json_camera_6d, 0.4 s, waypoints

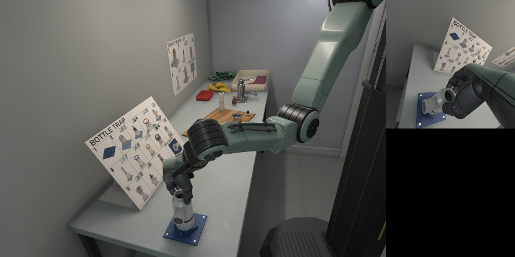R -35 189 671, 10 88 47, -57 -34 75, 35, tips 18 29 149, 31 83 150, 8 83 149, -14 51 67. Base. Camera 617, -10 -88 -47
{"arm": {"position": [-0.035, 0.189, 0.671], "rotation": [-0.816, 0.340, -0.468, -0.571, -0.338, 0.748], "gripper": 0.035, "thumb": [0.018, 0.029, 0.149], "index": [0.031, 0.083, 0.150], "middle": [0.008, 0.083, 0.149], "ring": [-0.014, 0.051, 0.067]}, "base": [0.000, 0.000, 0.000]}

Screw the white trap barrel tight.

{"arm": {"position": [-0.036, 0.190, 0.671], "rotation": [-0.550, 0.437, -0.712, -0.830, -0.185, 0.527], "gripper": 0.040, "thumb": [0.018, 0.026, 0.149], "index": [0.031, 0.087, 0.150], "middle": [0.008, 0.087, 0.149], "ring": [-0.014, 0.051, 0.068]}, "base": [0.000, 0.000, 0.000]}
